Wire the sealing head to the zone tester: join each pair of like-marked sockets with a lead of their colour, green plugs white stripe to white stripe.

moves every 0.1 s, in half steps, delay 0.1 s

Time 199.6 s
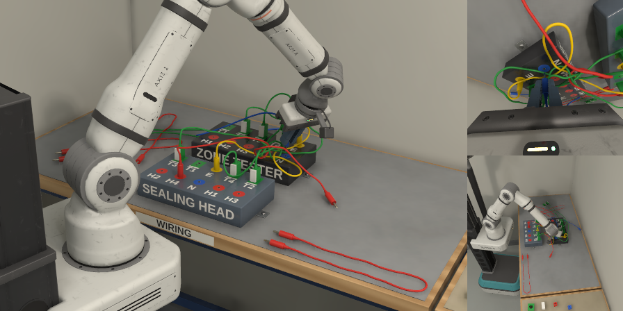C526 R538674643474584547413500451011e493566579

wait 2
R502504499
R502510499
R502512499
R499510498
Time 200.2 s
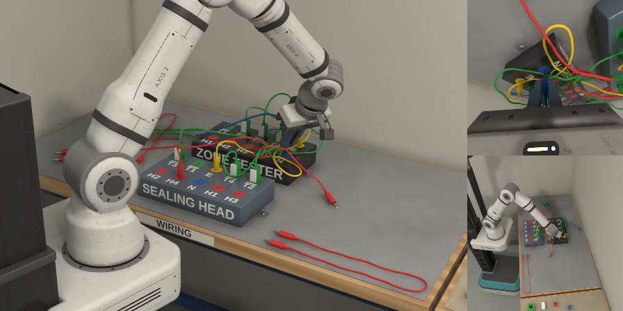C526 R538675643474584547413500451011e493566579

R499508498
R500510500
R500510500
R500508500
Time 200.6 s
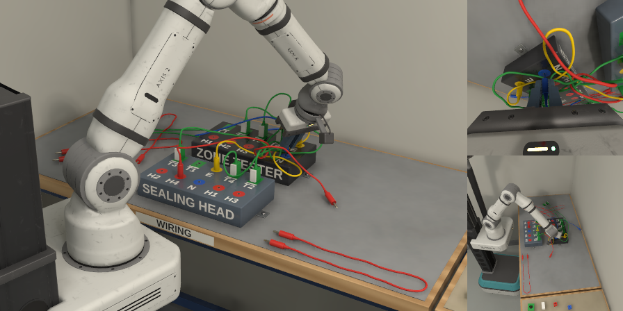C526 R538677643474584547413500451011e494567579

hold
hold
R499516498
R499528498
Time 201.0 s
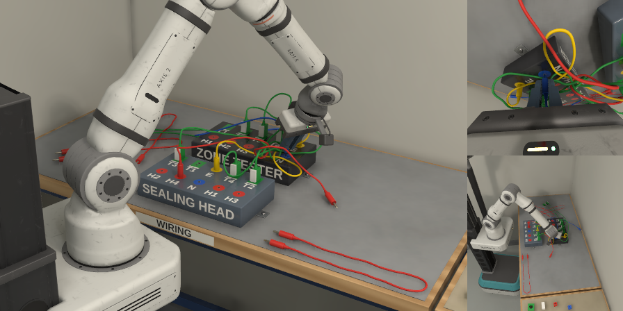C526 R538678643474584548413500451011e495567580

R498532501
R497530502
hold
hold
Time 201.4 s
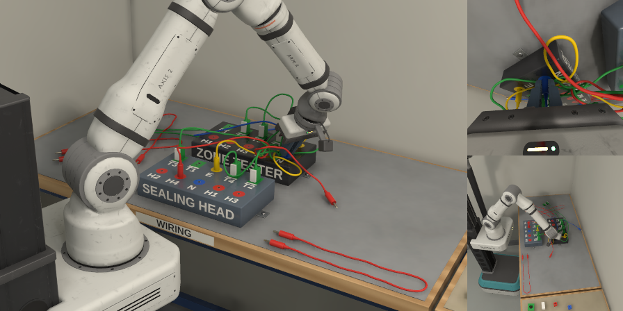C526 R538681643474583549413501451011e497568581

R498508501
R500498500
R500496500
hold
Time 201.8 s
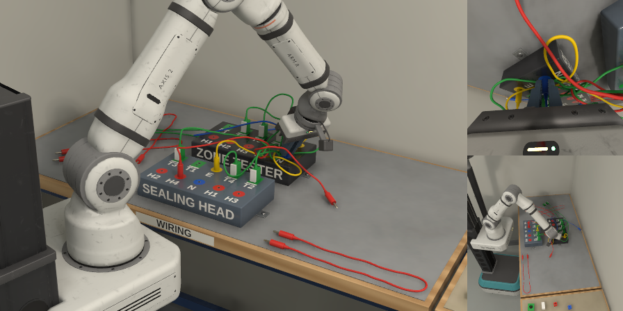C526 R538681643473584547413500451011e496568580

hold
R499500498
R499506498500500500515
hold
hold
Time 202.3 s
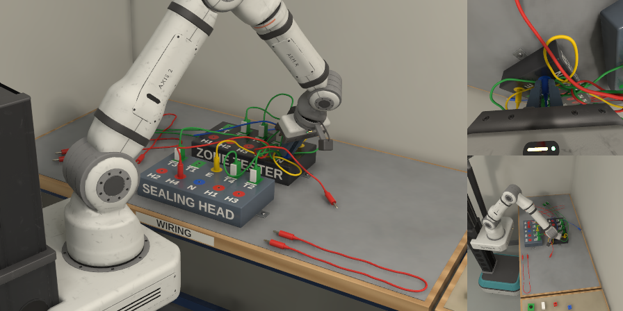C526 R538681643474584547413500451017e496568581

hold
hold
hold
R505482494
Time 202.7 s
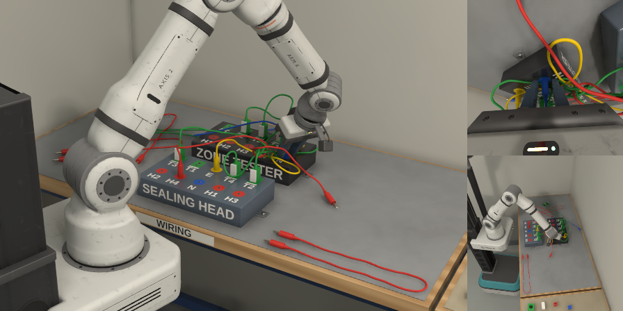C526 R538682643474584547413500451026e496568581

R509460485
R511432479
R512416476
R511414481496500498500
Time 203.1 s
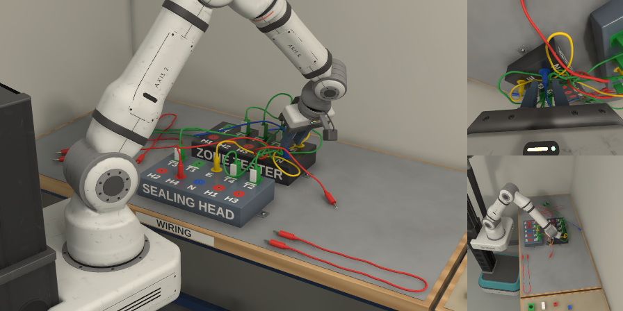C526 R540672640474584547413500451026e494565577

R510424487491502495497
R510452490480500490500
R511476489472500486500
R515494486467502483500
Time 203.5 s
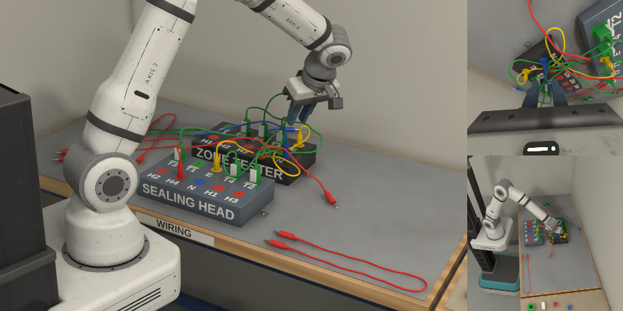C526 R542658636478590538413500452023e486560573

R515500483465502481500
R515502483465502481500
R517502482465502481500
R515502483465500481500
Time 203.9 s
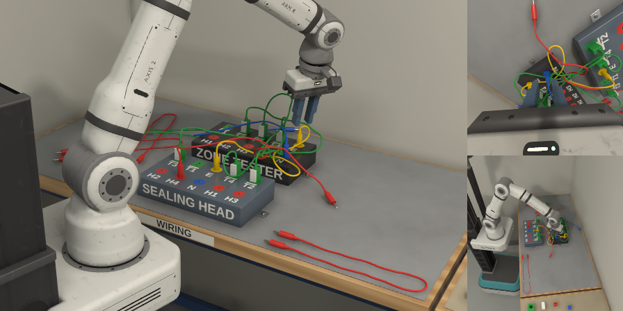C526 R545658633491598515412499453023e483560576

R514502482465500481500
R514502482464502482500
R517502482463502481500
R517502482464502480500
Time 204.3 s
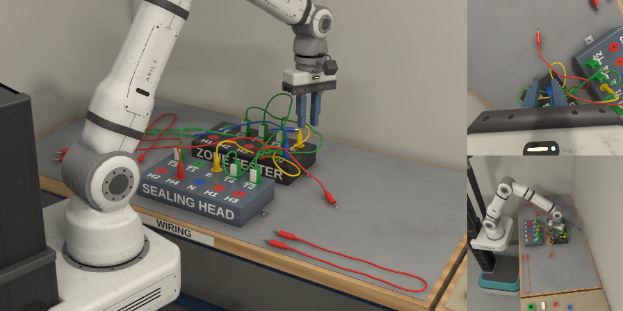C526 R548659629504599489411499455023e482561580

R514504482465502481500
R514510482464502482500
R515516483464500482500
R515518483464500482500
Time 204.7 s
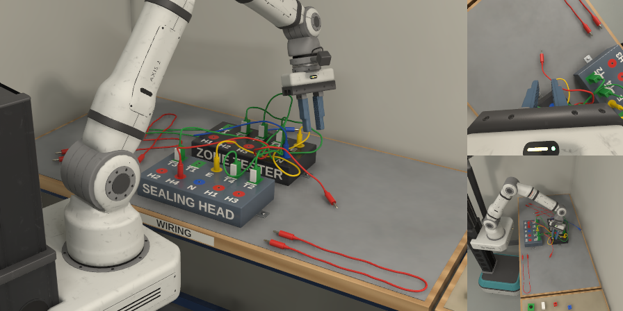C526 R552660625516592464410499456023e483564587

R515518483465502481500
R513520485465502481500
R512524486467500483500
R509542488473500485500
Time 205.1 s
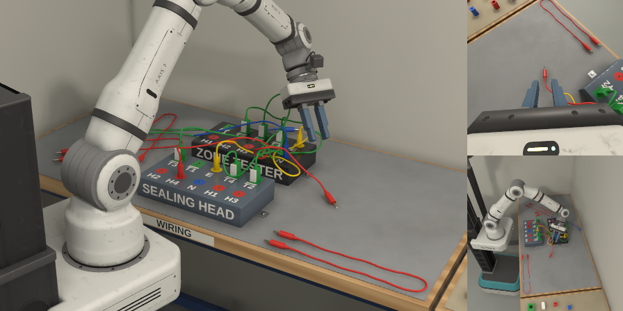C526 R555664622527577442410499457023e486570596

R507562490483500491500
R505582491491500495500
R504588492
R503570490
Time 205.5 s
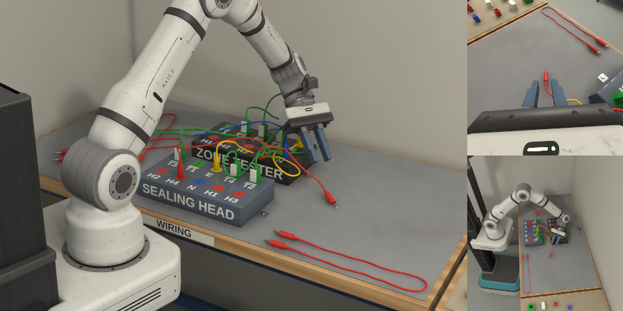C526 R556678620531568434409500458023e491578604

R504544489
R502520493
R500506497
hold
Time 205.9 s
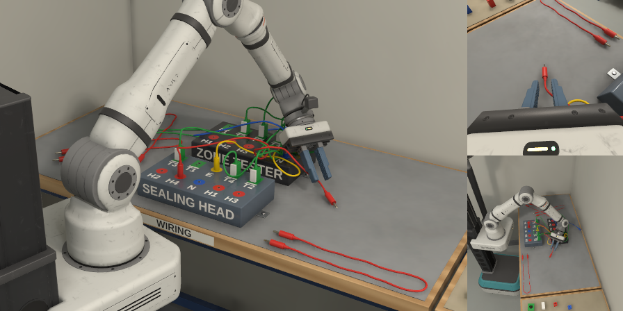C526 R557687619531568434410500457023e495583607

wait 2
R504500489501500502500
R510500477505500504500
R517504467517500509500
R518510464525500513500
